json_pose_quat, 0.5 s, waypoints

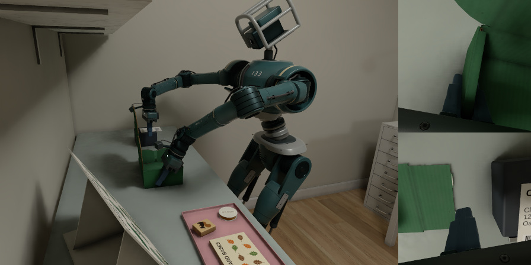R 510 -281 88, 2 2 -100, 8 -100 -1, 0. L 561 120 25, 53 -4 -85, -8 -100 -1, 9. Base. Camera 769 1066 532, -35 -89 -30, -93 36 2
{"right": {"position": [0.510, -0.281, 0.088], "rotation": [0.008, -0.999, -0.038, -0.009], "gripper": 0.000}, "left": {"position": [0.561, 0.120, 0.025], "rotation": [0.009, 0.960, -0.042, 0.278], "gripper": 0.009}, "base": [0.000, 0.000, 0.000]}

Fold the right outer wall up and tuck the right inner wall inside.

{"right": {"position": [0.516, -0.282, 0.023], "rotation": [0.008, -0.998, -0.070, 0.003]}, "left": {"position": [0.562, 0.123, 0.007], "rotation": [0.008, 0.958, -0.039, 0.283], "gripper": 0.007}}
